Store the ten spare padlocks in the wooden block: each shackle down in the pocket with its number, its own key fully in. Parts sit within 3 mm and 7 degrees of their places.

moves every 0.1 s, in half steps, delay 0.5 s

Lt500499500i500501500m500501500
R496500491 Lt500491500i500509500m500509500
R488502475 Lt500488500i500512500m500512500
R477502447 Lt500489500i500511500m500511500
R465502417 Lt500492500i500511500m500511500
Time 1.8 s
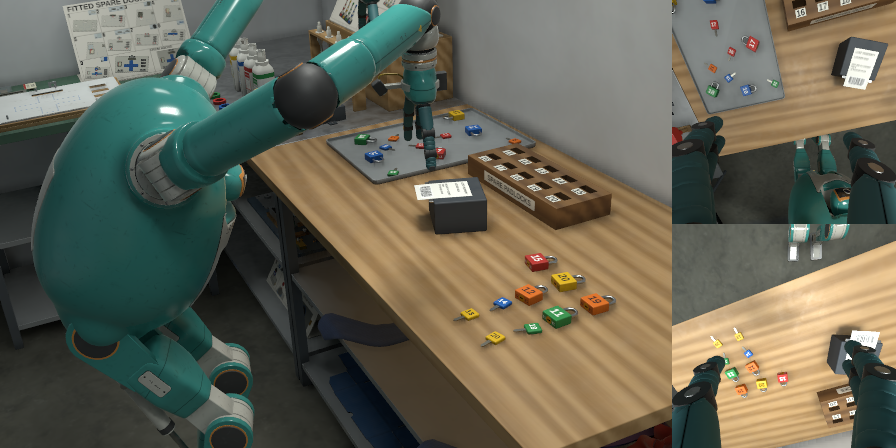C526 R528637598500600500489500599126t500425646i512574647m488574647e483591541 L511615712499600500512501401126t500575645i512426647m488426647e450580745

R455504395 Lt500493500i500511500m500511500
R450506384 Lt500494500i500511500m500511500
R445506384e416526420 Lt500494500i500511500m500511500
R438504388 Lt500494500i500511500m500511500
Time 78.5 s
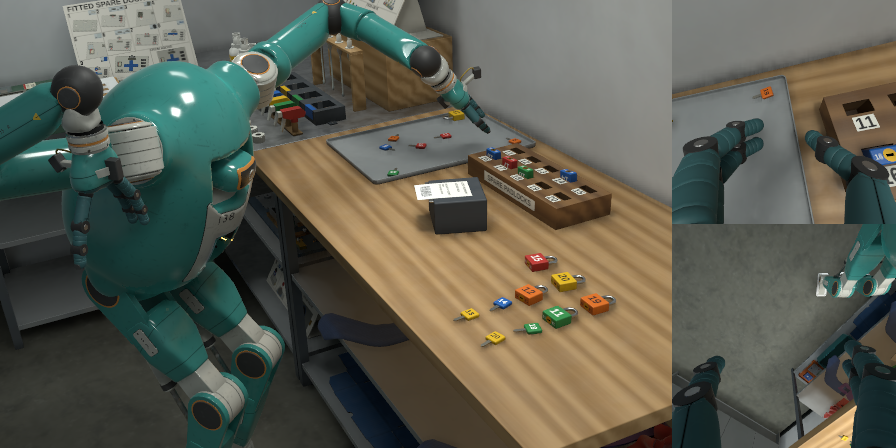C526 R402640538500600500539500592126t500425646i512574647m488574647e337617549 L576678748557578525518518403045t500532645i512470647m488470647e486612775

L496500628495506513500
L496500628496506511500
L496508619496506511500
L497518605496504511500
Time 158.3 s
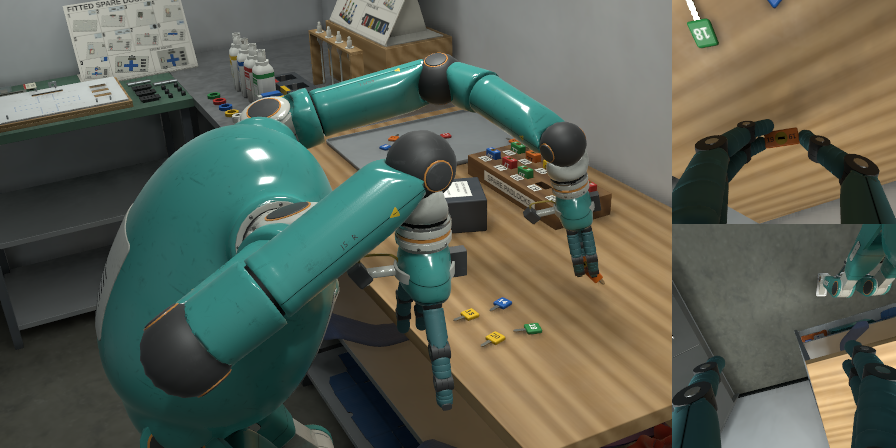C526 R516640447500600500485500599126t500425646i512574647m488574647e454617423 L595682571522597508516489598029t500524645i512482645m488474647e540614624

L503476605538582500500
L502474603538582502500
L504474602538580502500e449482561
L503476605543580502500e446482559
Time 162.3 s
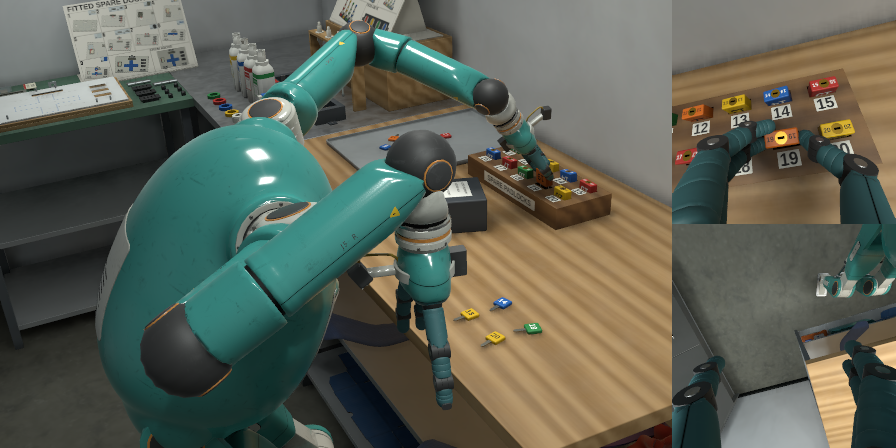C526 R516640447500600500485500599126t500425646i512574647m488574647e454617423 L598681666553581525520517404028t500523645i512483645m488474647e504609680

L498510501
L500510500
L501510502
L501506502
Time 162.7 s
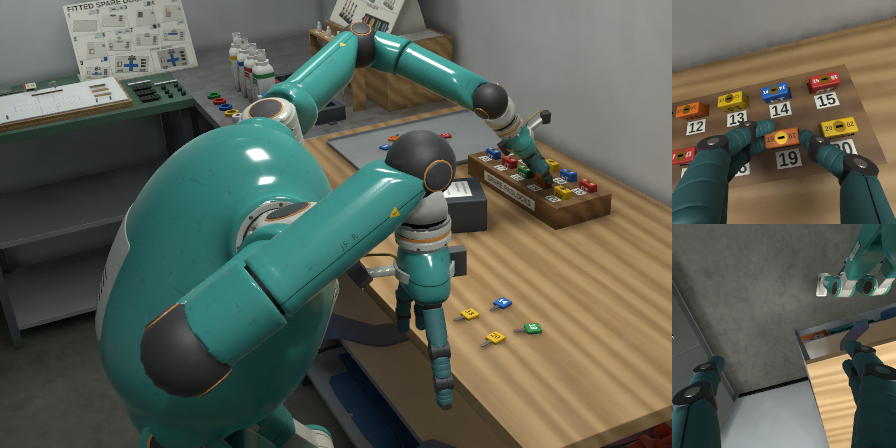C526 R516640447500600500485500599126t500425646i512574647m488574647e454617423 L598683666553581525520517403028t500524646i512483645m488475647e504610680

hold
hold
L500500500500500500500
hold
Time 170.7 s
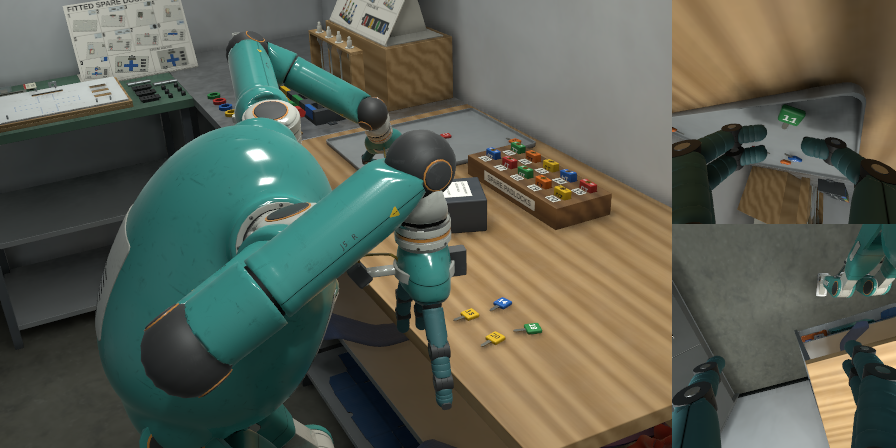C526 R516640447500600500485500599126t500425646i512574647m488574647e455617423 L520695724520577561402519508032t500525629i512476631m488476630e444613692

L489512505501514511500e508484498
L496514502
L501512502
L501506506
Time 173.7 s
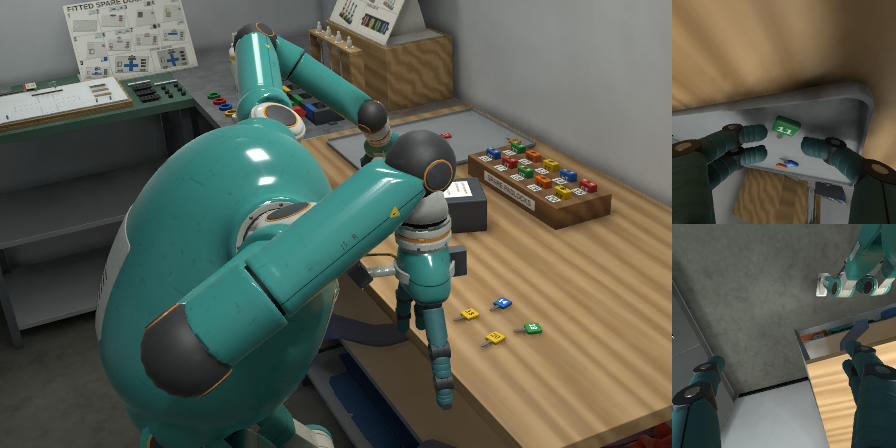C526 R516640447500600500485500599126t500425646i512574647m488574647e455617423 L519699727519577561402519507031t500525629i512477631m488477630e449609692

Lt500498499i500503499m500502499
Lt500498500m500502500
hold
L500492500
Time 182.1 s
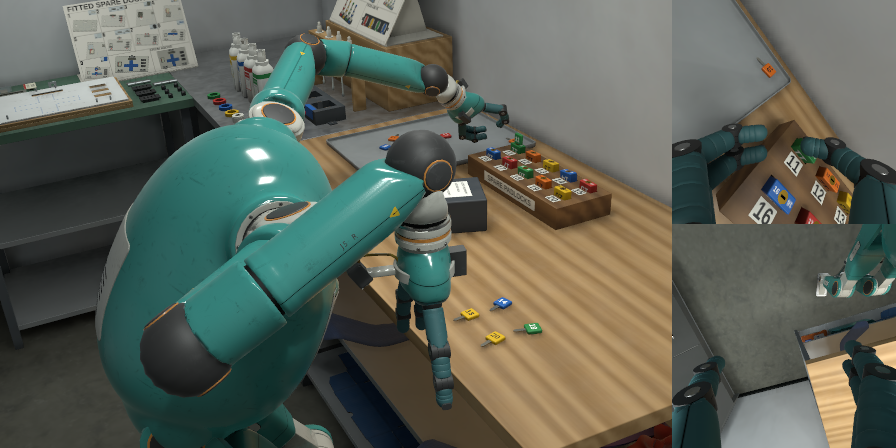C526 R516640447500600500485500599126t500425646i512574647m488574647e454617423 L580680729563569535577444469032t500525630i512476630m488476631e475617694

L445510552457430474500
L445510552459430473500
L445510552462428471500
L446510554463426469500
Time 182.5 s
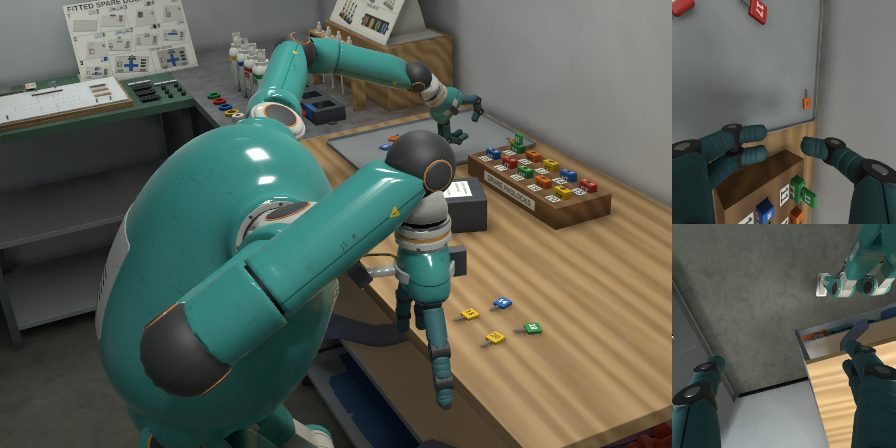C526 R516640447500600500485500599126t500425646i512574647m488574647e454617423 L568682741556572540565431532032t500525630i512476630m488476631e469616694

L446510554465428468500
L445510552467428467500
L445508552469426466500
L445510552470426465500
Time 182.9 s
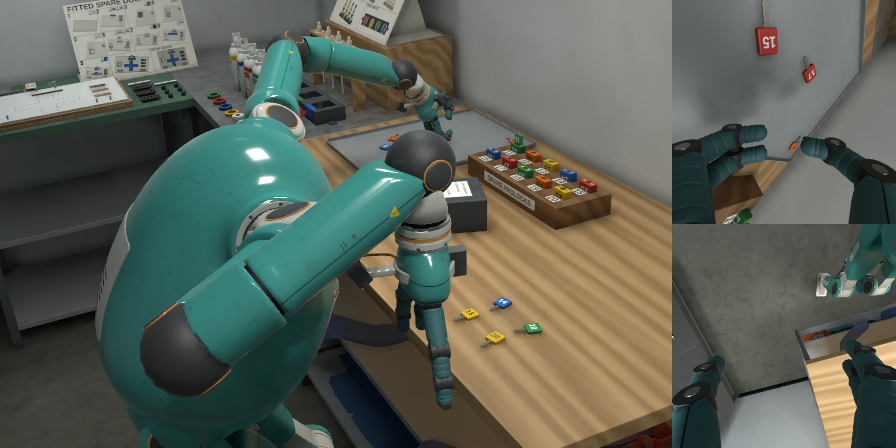C526 R516640447500600500485500599126t500425646i512574647m488574647e454617423 L554685754547575546513442581032t500525630i512476630m488476631e465615694

L445512552471426463500
L447512552475428461500
L447512552478428462500
L453516546480436467500e513510500
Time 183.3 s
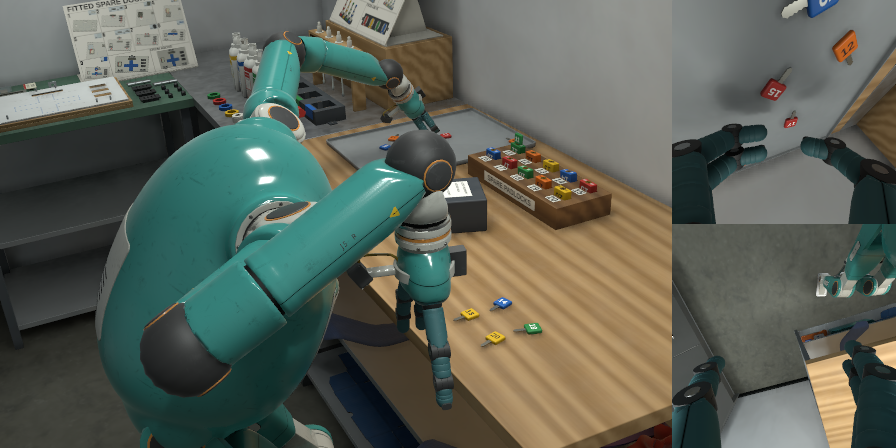C526 R516640447500600500485500599126t500425646i512574647m488574647e454617423 L542687766539576551453469583032t500525630i512476630m488476631e463615694

L464522537485450474500e517510499
L478522524493468481500
L487522510496484491500
L495514504
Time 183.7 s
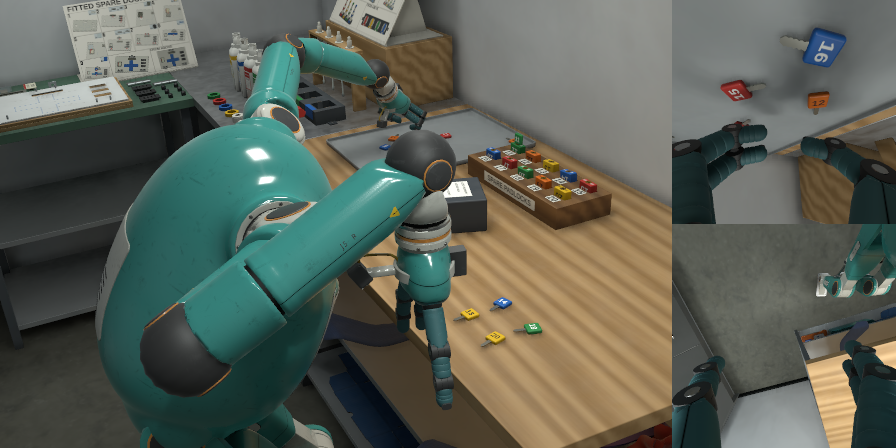C526 R516640447500600500485500599126t500425646i512574647m488574647e454617423 L531689776533576556415498552032t500525630i512476630m488476631e463616695

L500508500
hold
hold
hold
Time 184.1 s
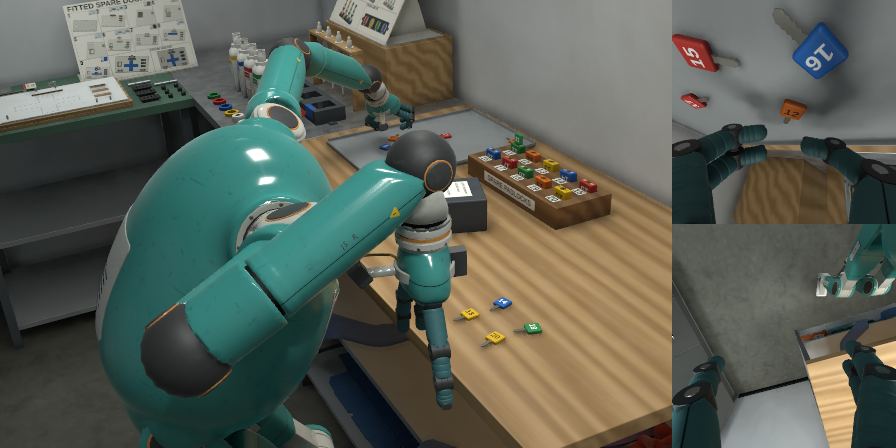C526 R516640447500600500485500599126t500425646i512574647m488574647e454617423 L524694783528576558404519521032t500525630i512476630m488476631e466619695

hold
L499506498
L498514496
L498520496503502501500
L497522499t500495500i500504500m500504500
L498518501500500500500t500494500i500510500m500505500
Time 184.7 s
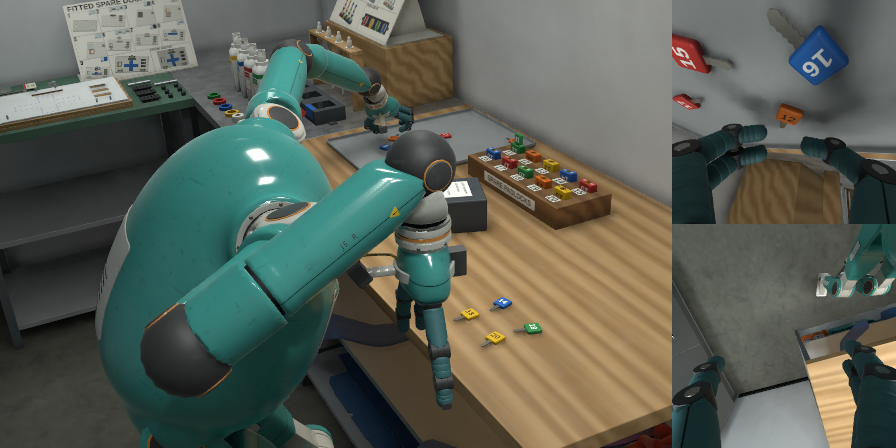C526 R516640447500600500485500599126t500425646i512574647m488574647e455617423 L524695783527577558404519520032t500525630i512476630m488476631e467620695

L500510500i500505500m500505500
Lt500497500i500505500m500505500
L500502500t500503500i500499500m500505500
L500502500t500502500i500501500m500500499
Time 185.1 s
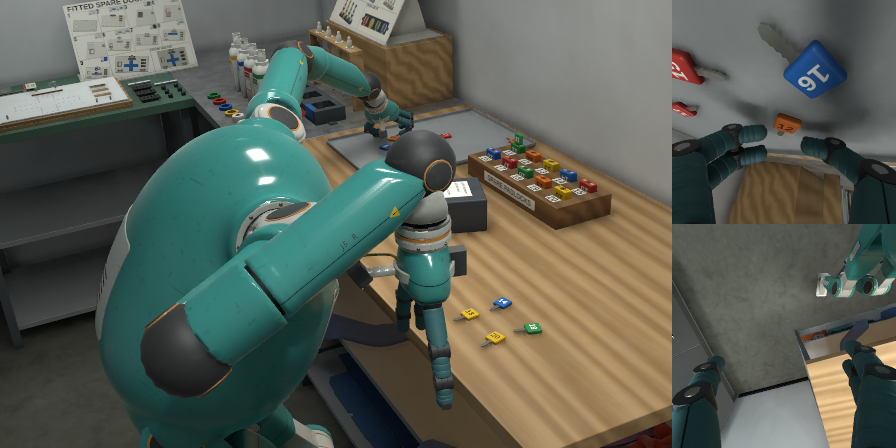C526 R516640447500600500485500599126t500425646i512574647m488574647e455617423 L523698783528576559404518521032t500525630i512476630m488476631e468620695

Lt500500498i500502499m500500499
Lt500496498i500504499m500502499
Li500505499
L500500500t500499500i500503500m500501500
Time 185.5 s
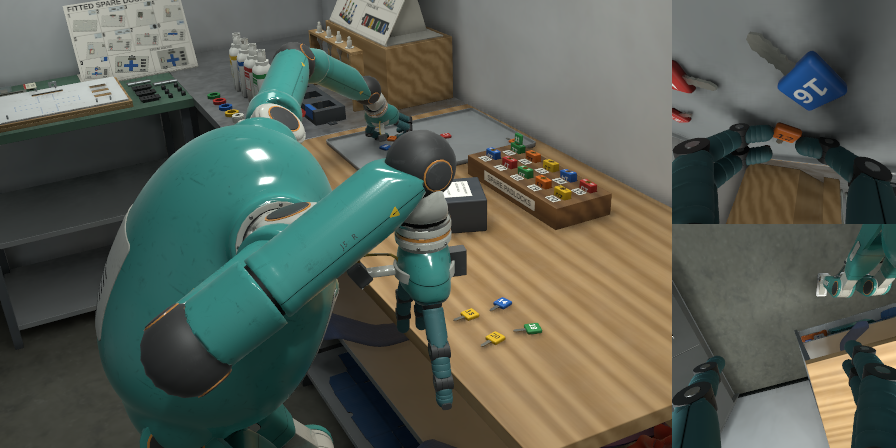C526 R516640447500600500485500599126t500425646i512574647m488574647e455617423 L523700783528576558404519521020t500520630i512482631m488483631e468621695

L500492500
L502484499501502502500t500499500i500503499
L509472491503512507500t500498499m500501500
L522464481507526514500
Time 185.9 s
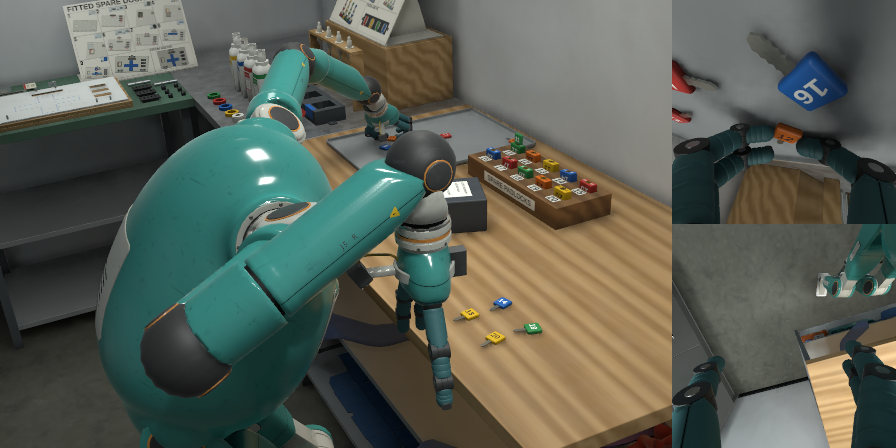C526 R516640447500600500485500599126t500425646i512574647m488574647e455617423 L523700783528576558404519521020t500520629i512483630m488484630e468621695

L537464467513542523500t500497499i500503499
L551468454517558532500
L558474444522568536500
L561476442524572537500
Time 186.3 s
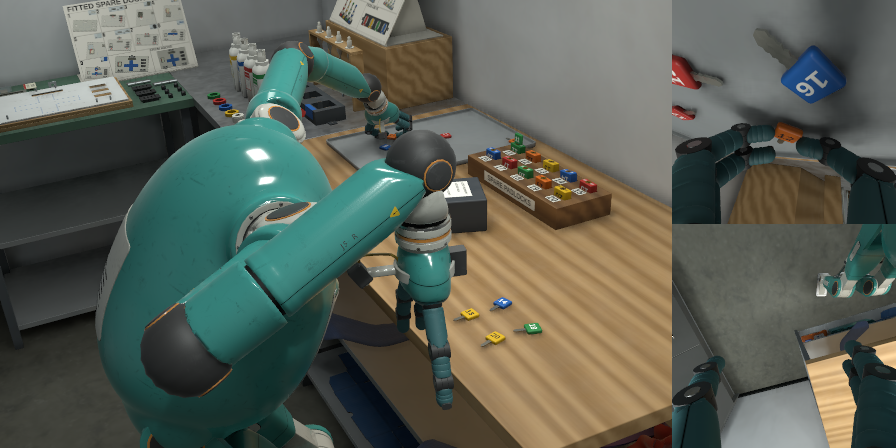C526 R516640447500600500485500599126t500425646i512574647m488574647e455617423 L524697782528576558404516525019t500520629i512483631m488485630e467620695

L563476442526572536500i500504498
L565478441528572536500t500497499i500505498
L565478441531574534500m500501500
L564476439531574534500t500496499
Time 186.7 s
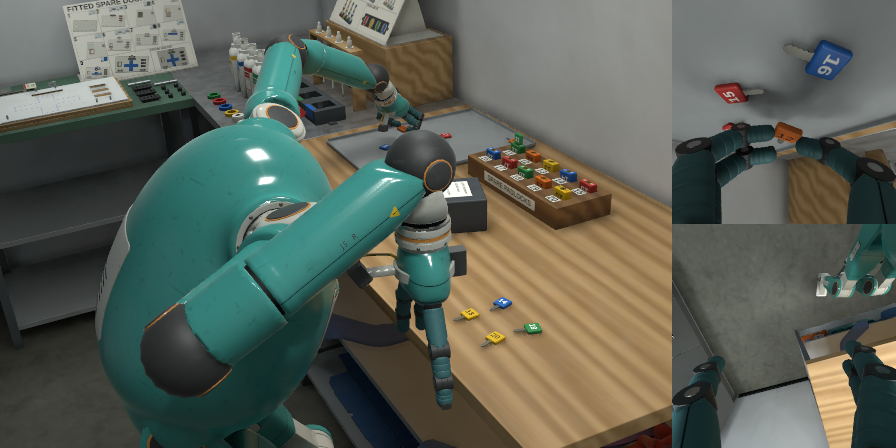C526 R516640447500600500485500599126t500425646i512574647m488574647e455617423 L533691774533576555417495556019t500520629i512483631m488486630e465617695

L562476440533572533500
L561478442537572531500t500495498i500506498m500501500
L563478442538572529500m500501500
L563476442540570528500
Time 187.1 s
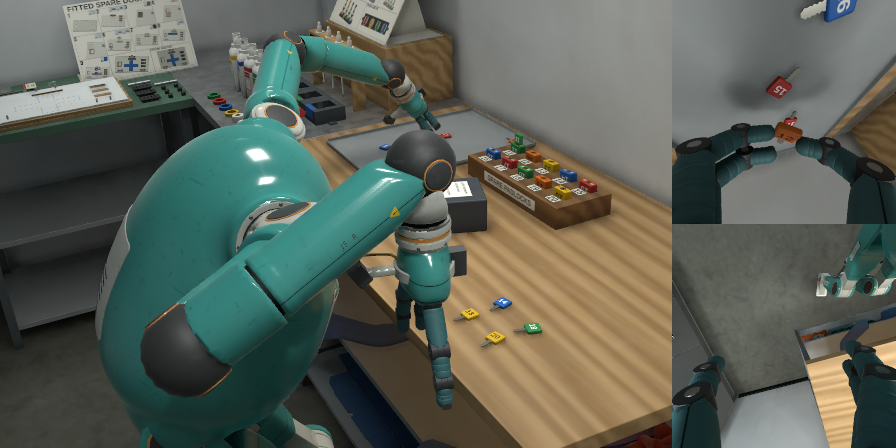C526 R516640447500600500485500599126t500425646i512574647m488574647e455617423 L547685761541576550464462586018t500520629i512483631m488486630e464615694

L563476442541570527500
L562476440543570526500e530498497
L563476442545570525500
L565476441547570524500
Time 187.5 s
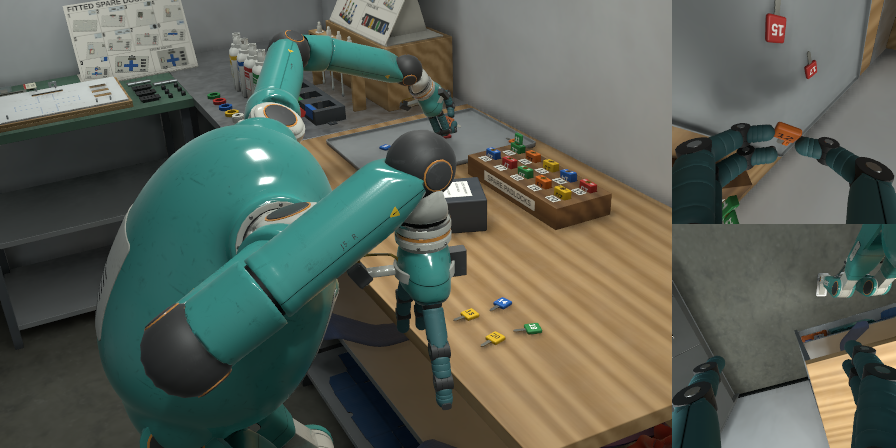C526 R516640447500600500485500599126t500425646i512574647m488574647e455617423 L561680748549574545524439575017t500519630i512483631m488487629e466615694

L563480442549568524500
L561478442551566520500
L560476441553566519500
L561478442552564517500
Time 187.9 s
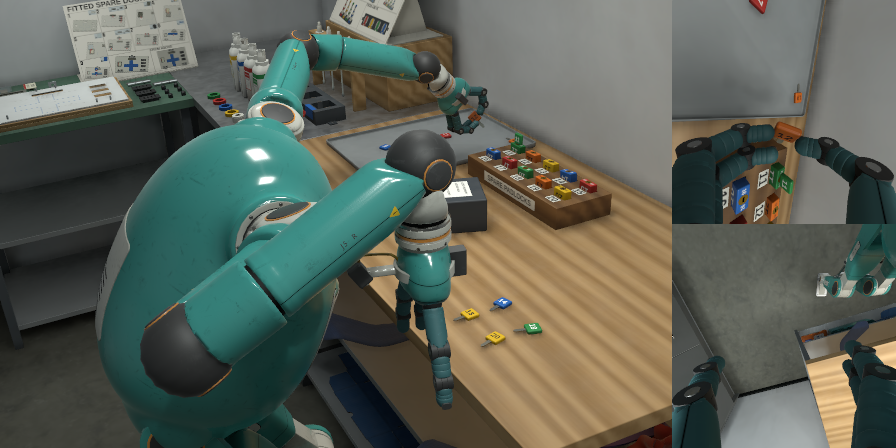C526 R516640447500600500485500599126t500425646i512574647m488574647e455617423 L575675734557572540567431529017t500519630i512483632m488487629e471615694

L556490449547558515500
L548504455542548513500e537502489
L532526469530532508500e529502491
L518540483517520503500t500497498i500507497e520508495
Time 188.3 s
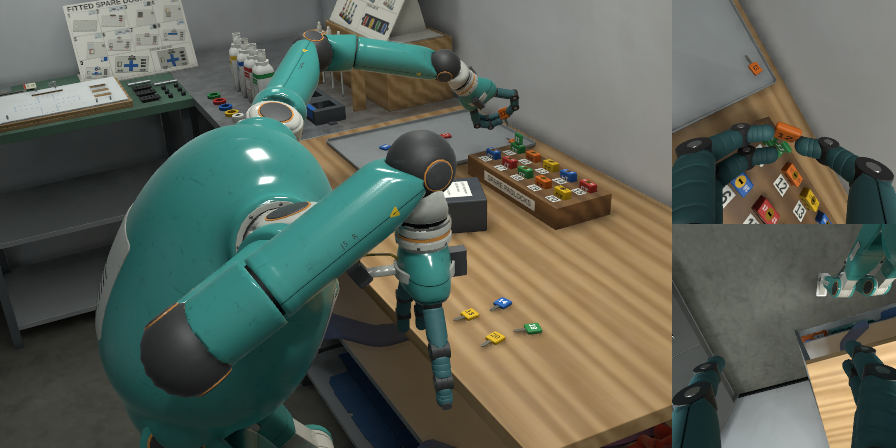C526 R516640447500600500485500599126t500425646i512574647m488574647e454617423 L589670721564568535576446466017t500519630i512483632m488487629e478616693

L506540493t500498499i500506497m500499500e511514499
L499528498503502501500
L500514500
Li500505498
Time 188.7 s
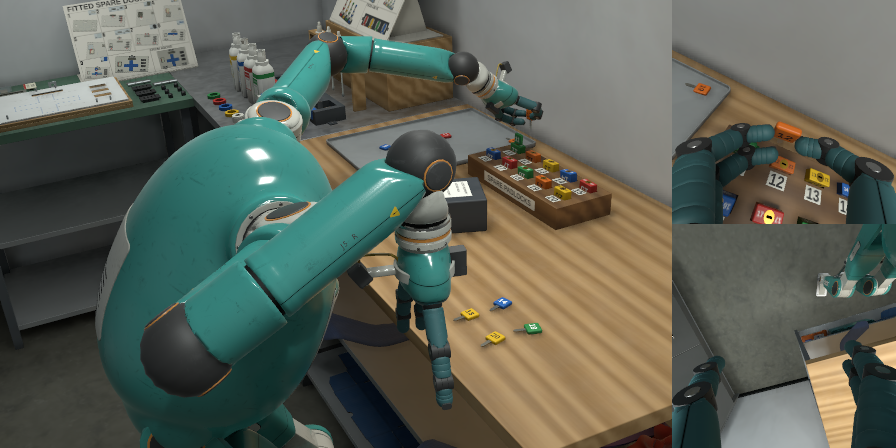C526 R516640447500600500485500599126t500425646i512574647m488574647e454617423 L601669710570565530559473424017t500519630i512483632m488487629e486617690

L500500500
hold
hold
L497502493498498501500
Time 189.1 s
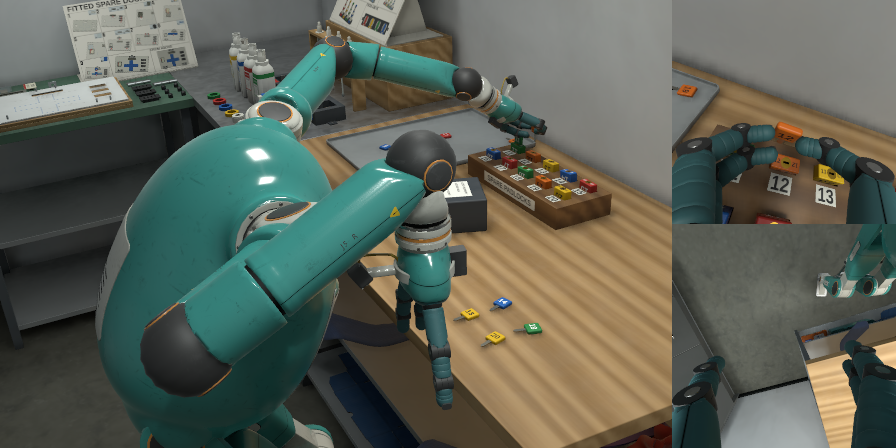C526 R516640447500600500485500599126t500425646i512574647m488574647e454617423 L602676709571564530554478419018t500520630i512483631m488487629e489619690

L495504485
L492508477499496503500
L490510474
L492510479499496503500
L496508491
L500504496
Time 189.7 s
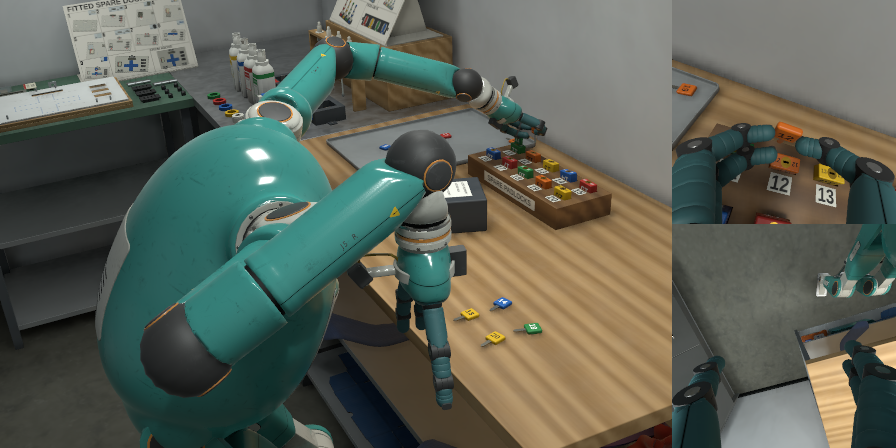C526 R516640447500600500485500599126t500425646i512574647m488574647e454617423 L602676708570565530555478419018t500520630i512483631m488486629e489619690

hold
hold
hold
hold
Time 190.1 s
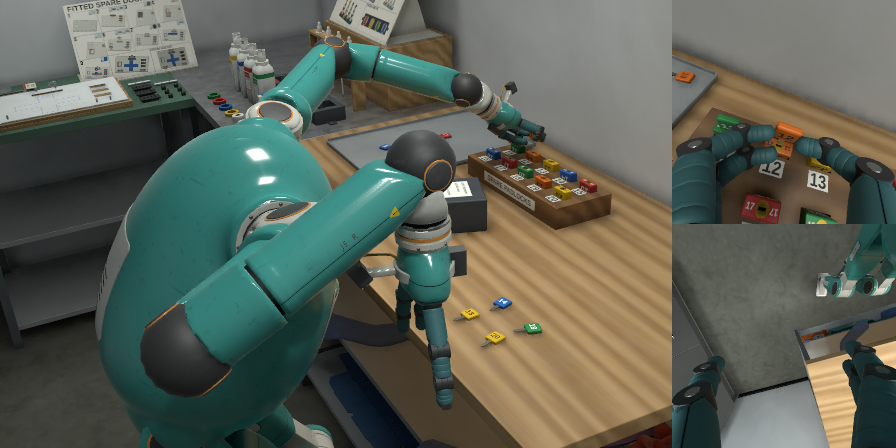C526 R516640447500600500485500599126t500425646i512574647m488574647e454617423 L600678703568566532558478421018t500520630i512483631m488486629e489619690

L500502500
L500506500502500499500
L500508500
L500510500
L500512500
L500512500499502498500
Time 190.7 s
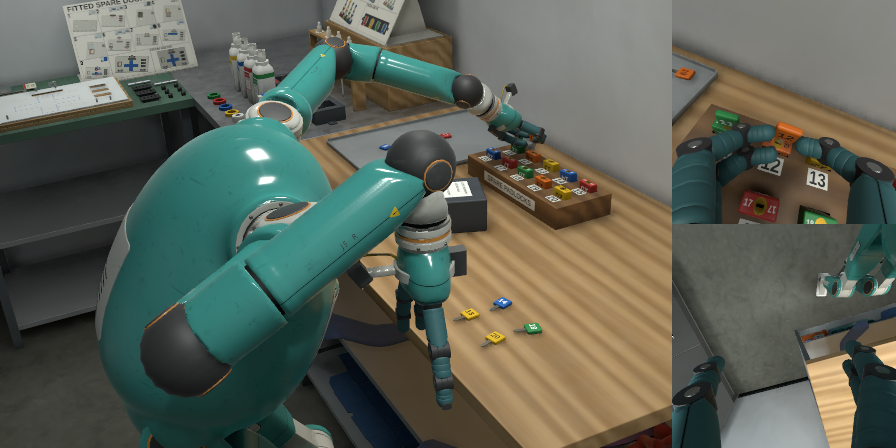C526 R516640447500600500485500599126t500425646i512574647m488574647e454617423 L600679703568566532558478421018t500520630i512483631m488486629e489619690

L502510499
L500508500
L501508497
L499510498500502500500
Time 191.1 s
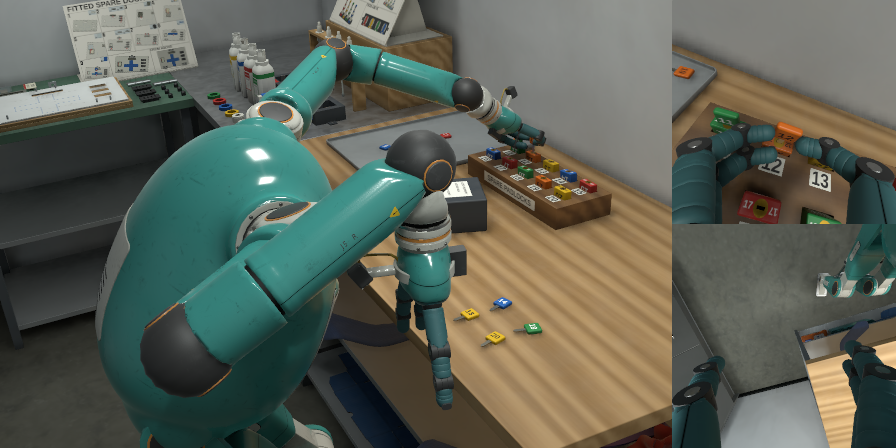C526 R516640447500600500485500599126t500425646i512574647m488574647e454617423 L600681703568565532558478421018t500520630i512483631m488486629e490620690

L500510500
L500510500
L502508499
hold
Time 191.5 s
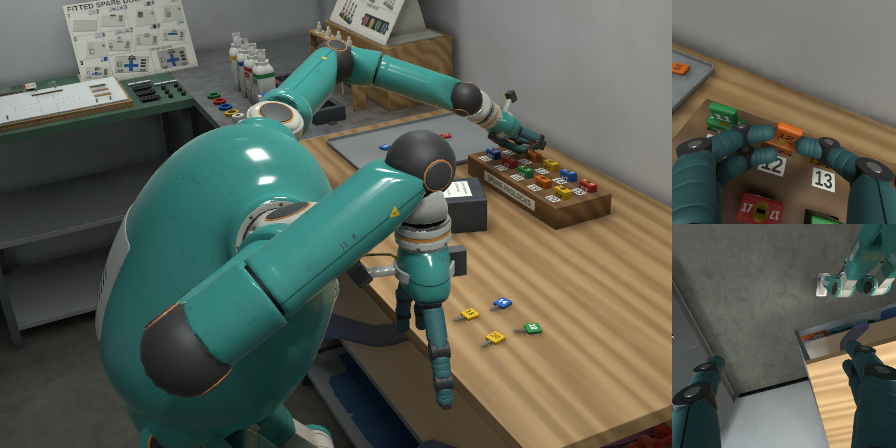C526 R516640447500600500485500599126t500425646i512574647m488574647e454617423 L600683703569565531557478421018t500520630i512483631m488486629e490621690

hold
hold
L500500500t500499499i500502499
Lt500500499i500501500
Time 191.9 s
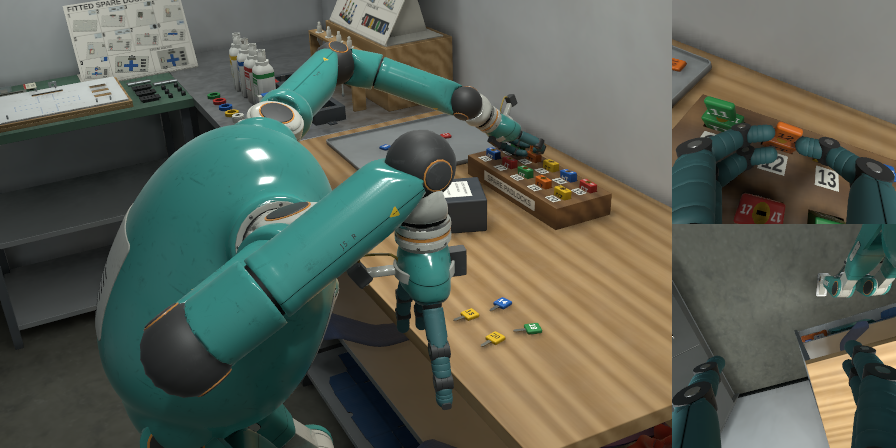C526 R516640447500600500485500599126t500425646i512574647m488574647e454617423 L600685703570565531556478420018t500520630i512483631m488486629e490622690

Lt500502500i500498500m500498500
Lt500503500i500497500m500497500
Lt500504500i500496500m500495500
Li500496500
Lm500495501
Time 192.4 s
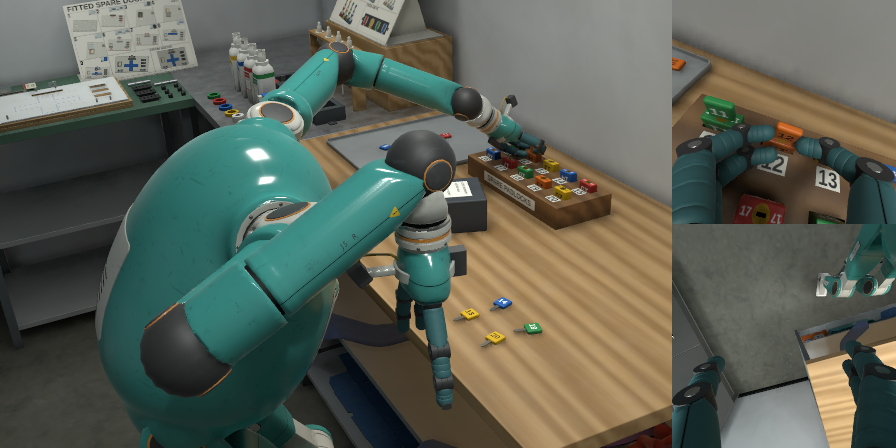C526 R516640447500600500485500599126t500425646i512574647m488574647e454617423 L600685703570565531556478420018t500520630i512483631m488486629e490622690

Lt500499500i500498499
Lt500499500m500497501
hold
L500498500
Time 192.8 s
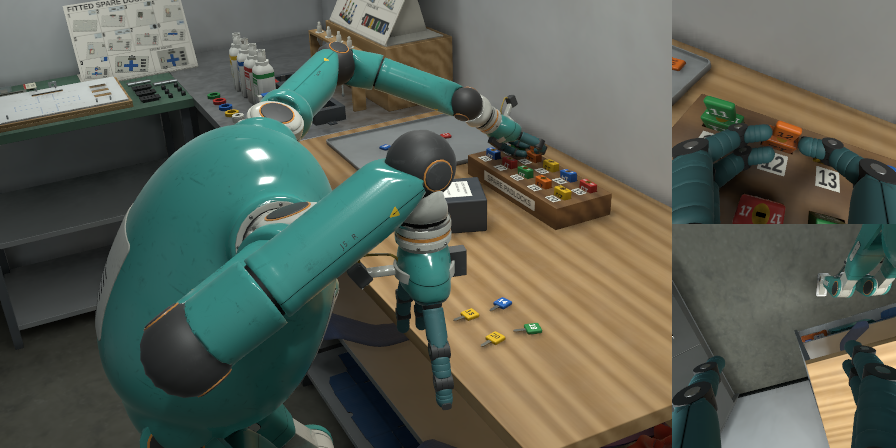C526 R516640447500600500485500599126t500425646i512574647m488574647e454617423 L601685703570565531556478420026t500524630i512479631m488482629e490622690

L497494499
L495484498
L494470496
L494454496t500502500i500499500m500498500
L496438495
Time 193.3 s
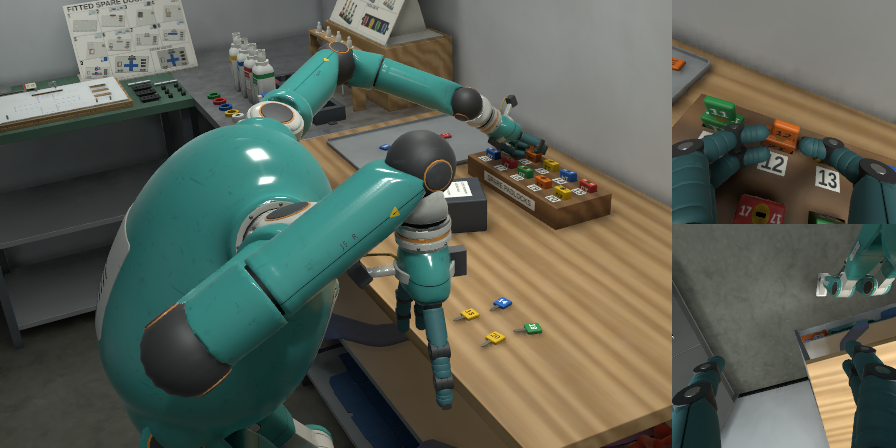C526 R516640447500600500485500599126t500425646i512574647m488574647e454617423 L601685703570565531556478420028t500523630i512478631m488479630e490622690

L493434486498500505500i500499500m500498500
L486446465494500511500i500499500
L477468438491500518500
L467494412488500526500e514482491
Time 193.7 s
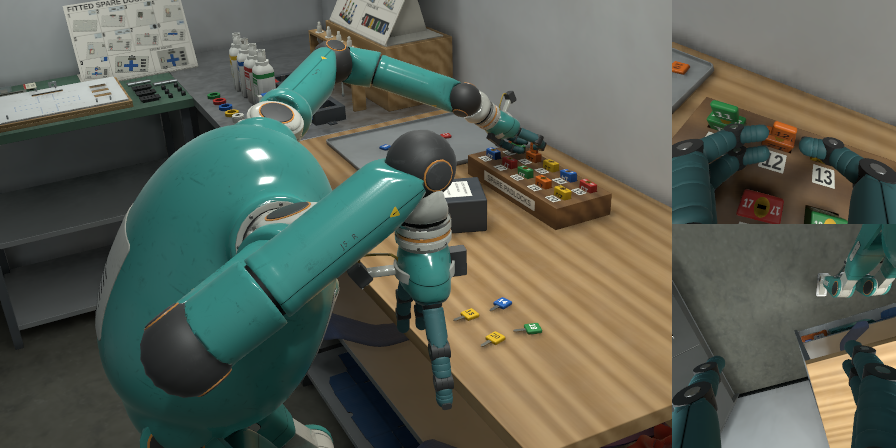C526 R516640447500600500485500599126t500425646i512574647m488574647e454617423 L600682702570565531556478420028t500523630i512478631m488478631e489620690

L461510394486500531500e521480488
L458516387483500534500
L456520384483498534500
L456522384483498534500
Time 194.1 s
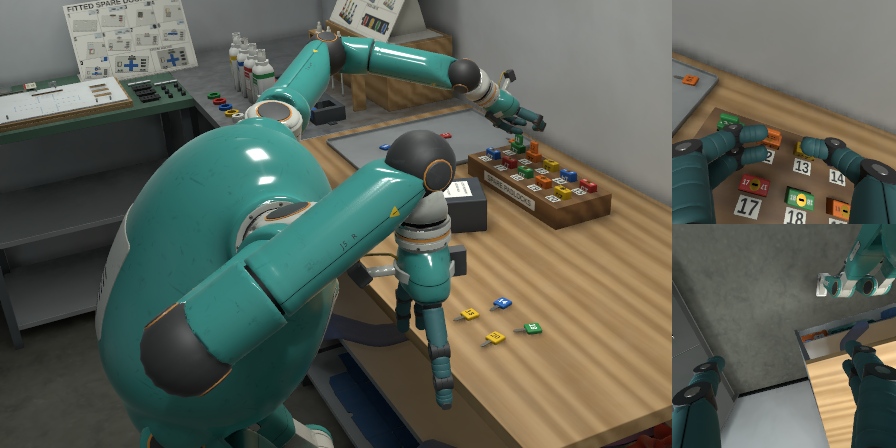C526 R516640447500600500485500599126t500425646i512574647m488574647e454617423 L597668697566570529557479421032t500525630i512476631m488476631e486615690

L456522384483500534500
L456520384483500534500
L458520383483498534500e557496466
L458522383483498534500e558500464
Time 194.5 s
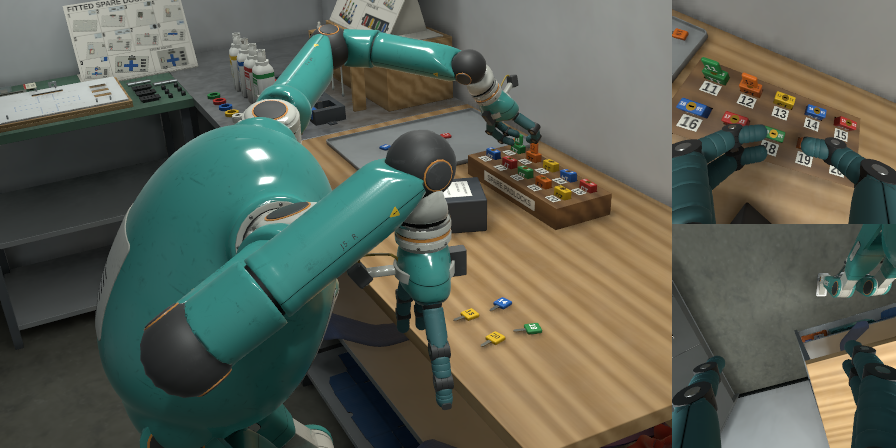C526 R516640447500600500485500599126t500425646i512574647m488574647e455617423 L587670673548586520562484423032t500525630i512476631m488476631e492612687

L457522385483498534500e557506462
L455522386481498535500e559510457
L456520384481500535500e559512452
L457522385483500534500
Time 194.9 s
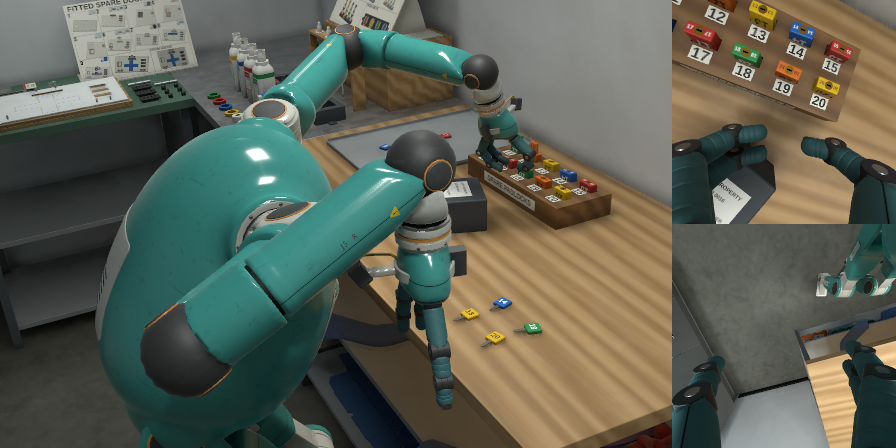C526 R516640447500600500485500599126t500425646i512574647m488574647e455617423 L578675650527596511565490425032t500525630i512476631m488476631e500612683

L457522385485498534500
L457522385483498534500
L457522385483498534500
L457522385483498534500
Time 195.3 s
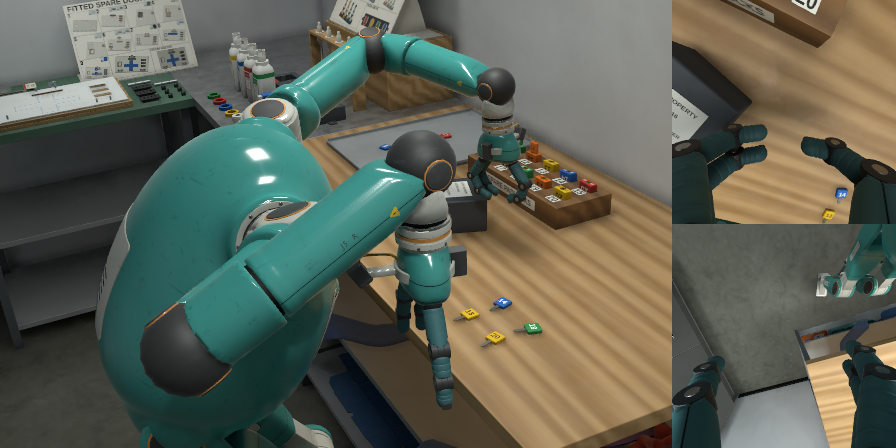C526 R516640447500600500485500599126t500425646i512574647m488574647e454617423 L568679625502600499568498427032t500525630i512476631m488476631e512612675

L457524385484500532500e543538436
L456526388484500532500
L462528401485498529500
L470534423489498523500
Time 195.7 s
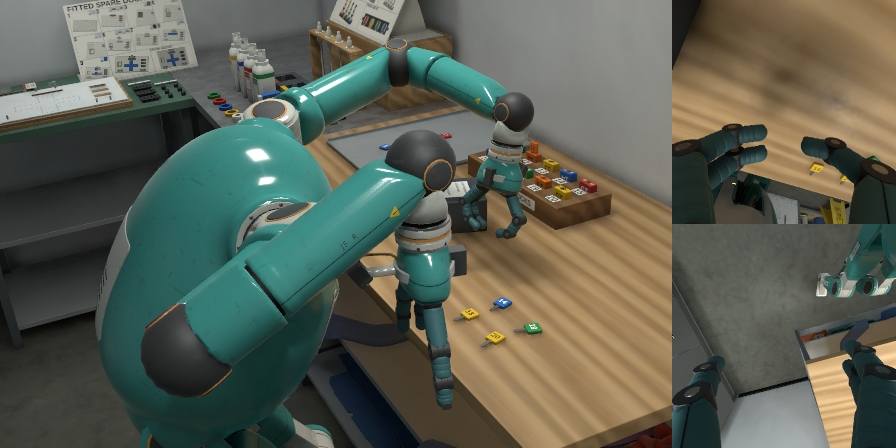C526 R516640447500600500485500599126t500425646i512574647m488574647e455617423 L557684599476596487568507427032t500525630i512476631m488476631e525618663

L481530449493498514500
L491524476496500506500
L497516493
L499508498498500501500
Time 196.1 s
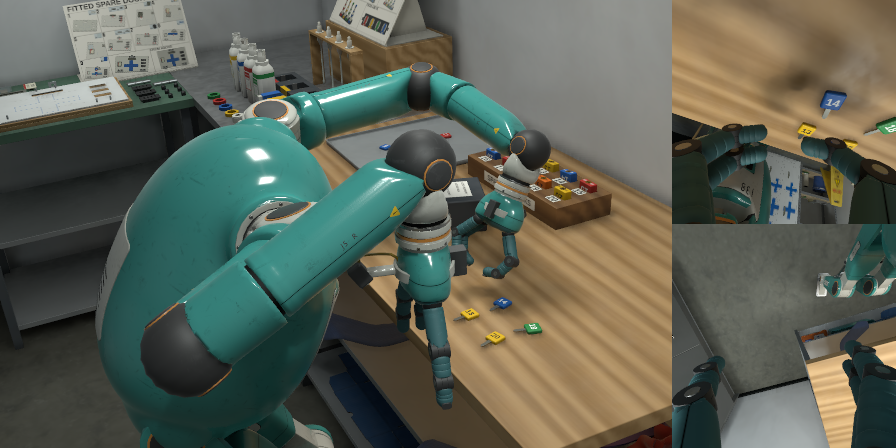C526 R516640447500600500485500599126t500425646i512574647m488574647e455617423 L547689573453585476565515426032t500525630i512476631m488476631e535627648

L500502500
hold
hold
hold
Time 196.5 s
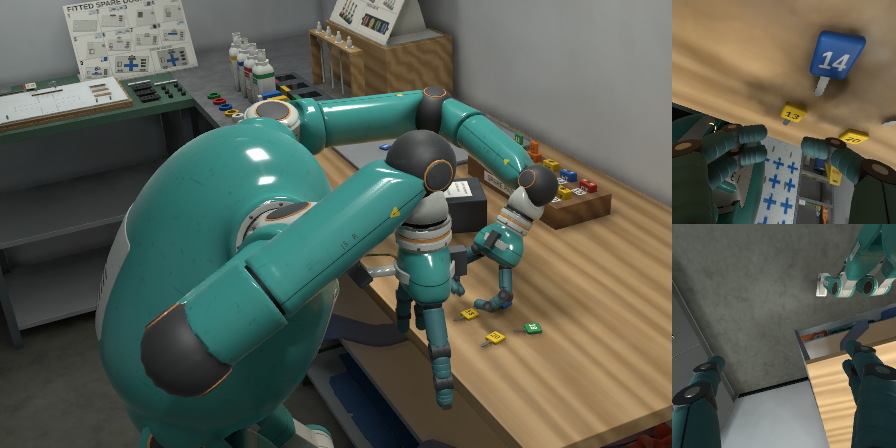C526 R516640447500600500485500599126t500425646i512574647m488574647e454617423 L542695561443577471564520425032t500525630i512476631m488476631e538636640

L502506499
L502514499499502498500
L502520499
L503520501502502499500t500495500i500504500m500504500
L501518502t500494500i500505500m500505500
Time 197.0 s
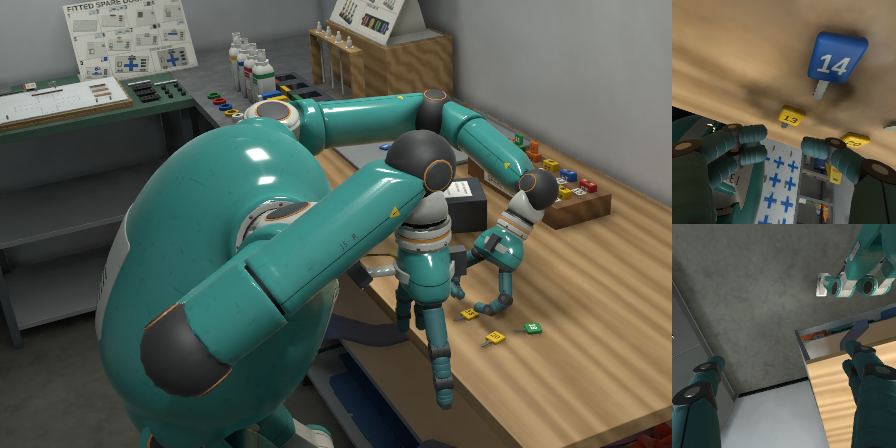C526 R516640447500600500485500599126t500425646i512574647m488574647e454617423 L542696561442576471563519425032t500525630i512476631m488476631e538636640

L500512500i500505500m500505500
Lt500497500i500505500m500505500
Lt500498500i500505500m500505500
Lt500498500i500502500
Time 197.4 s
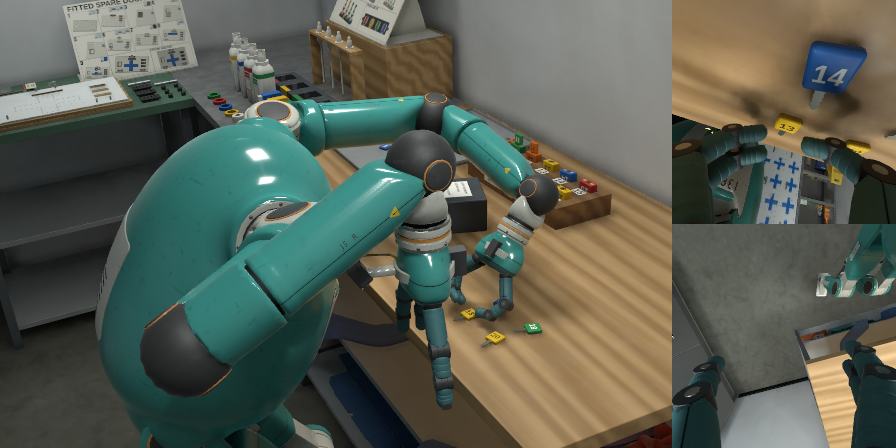C526 R516640447500600500485500599126t500425646i512574647m488574647e454617423 L543699561443577471563519424032t500525630i512476631m488476631e538638639

Lt500501499i500501499m500500499
Lt500499498i500502498m500500499
Li500503498m500501499
Lt500496498i500504499m500503499
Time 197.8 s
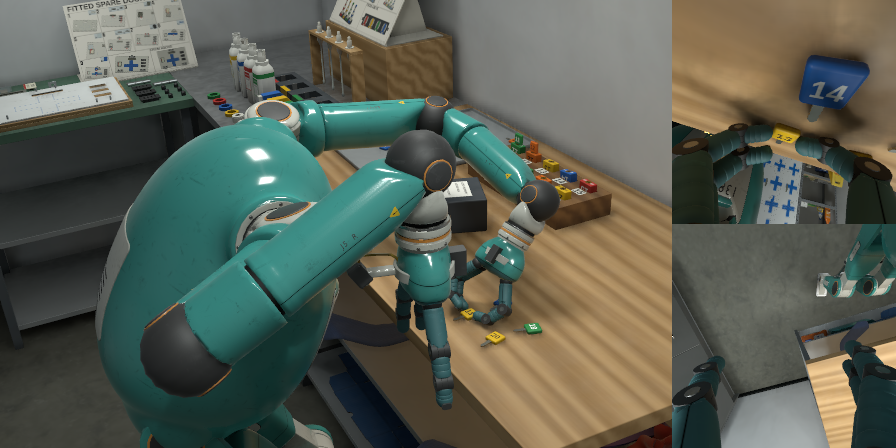C526 R516640447500600500485500599126t500425646i512574647m488574647e454617423 L543701561442577472562519424020t500519630i512482631m488483631e538639638

L500492500
L502482504499500498500
L508472516502500495500t500497499m500501500
L516466534504500489500t500499500m500499501
L531464561507500481500i500504499
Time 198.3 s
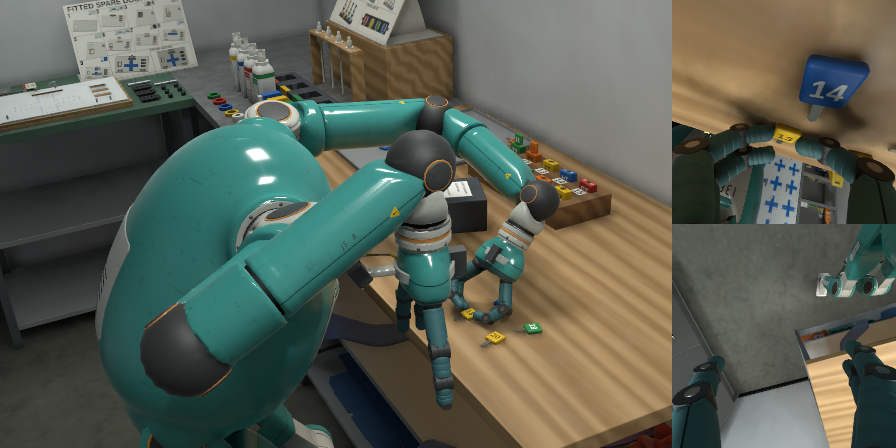C526 R516640447500600500485500599126t500425646i512574647m488574647e454617423 L543701561443577472562519424019t500519629i512483630m488485630e538639638

L542468584512500474500
L546470598514502469500i500503499e473442555
L549472605516502468500e466444558
L550474607516502468500e461456558
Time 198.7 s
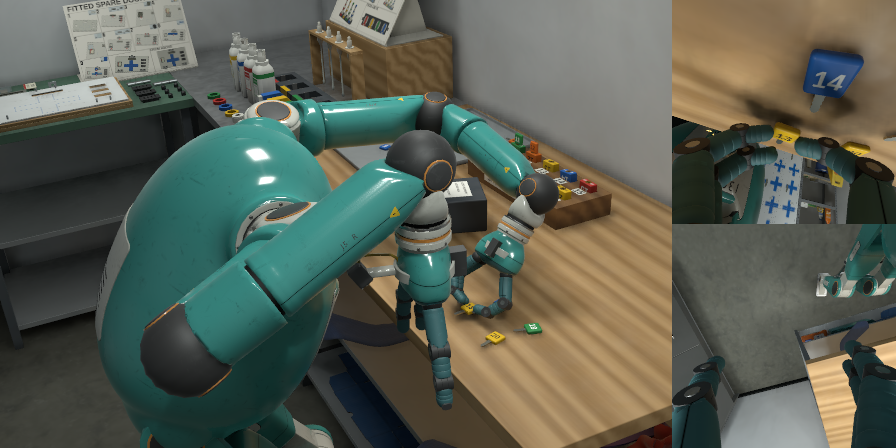C526 R516640447500600500485500599126t500425646i512574647m488574647e454617423 L544697563445579473563518424017t500519629i512482631m488487629e537635642

L551476609515502466500e459462555
L551476609515500466500e453462555
L550476607515500466500
L550474607515502466500
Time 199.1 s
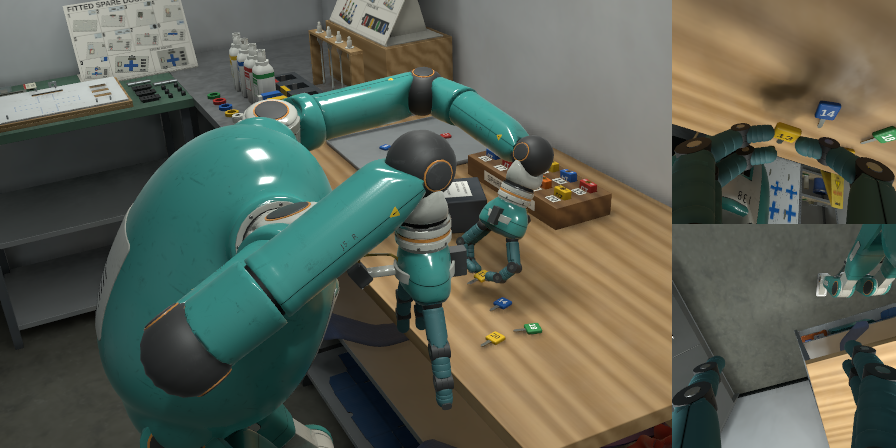C526 R516640447500600500485500599126t500425646i512574647m488574647e454617423 L552691579460589479565512425018t500519630i512483631m488486630e533626651

L550476607517502466500
L550476607517502466500
L550476607516500468500
L552476606515500466500
